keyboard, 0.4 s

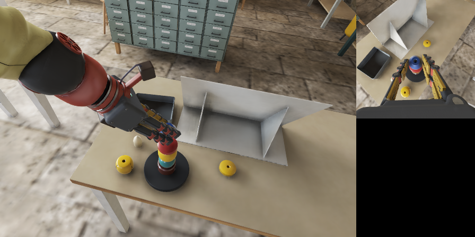R -9 375 301, 55 79 27, 45 0 -89, 42. Camera 604, 5 74 67, 100 -6 0

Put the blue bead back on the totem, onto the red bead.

> f32 w1 x9
